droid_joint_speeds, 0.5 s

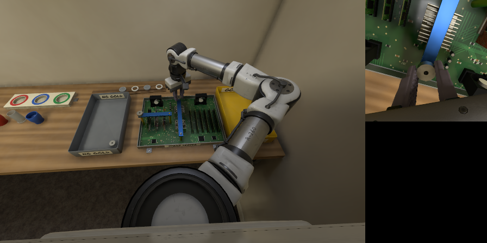R joints 50 96 -92 99 -85 87 -164, 759 -3 902, 0 0 -100, -54 84 0, 25. Torso joints 629. Base. Head -2 54. Camera 243 -3 1410, 58 -2 -81, -4 -100 0

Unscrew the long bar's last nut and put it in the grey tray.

[-0.03, 0.09, 0.10, 0.06, 0.12, 0.08, 0.23, 0.86, 0.000, 0.000, 0.000, 0.000, 0.00, 0.00]
